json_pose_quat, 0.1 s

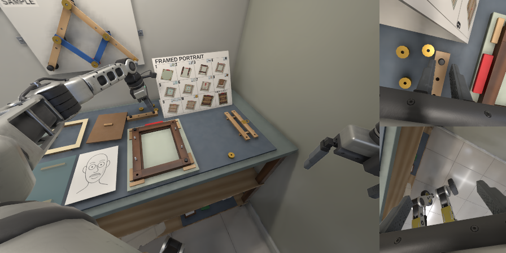R 379 -239 175, 0 0 -100, -22 -97 0, 110. L 574 419 70, 17 -22 -96, -78 -63 0, 25. Base. Head 21 44. Camera 117 30 478, 67 26 -70, 36 -93 0
{"right": {"position": [0.379, -0.239, 0.175], "rotation": [0.000, 0.994, -0.112, 0.000], "gripper": 0.110}, "left": {"position": [0.574, 0.419, 0.070], "rotation": [0.062, 0.894, -0.425, 0.126], "gripper": 0.025}, "base": [0.000, 0.000, 0.000], "head": [0.373, 0.769]}

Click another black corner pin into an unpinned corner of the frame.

{"left": {"position": [0.575, 0.420, 0.066], "rotation": [0.059, 0.893, -0.427, 0.127]}}
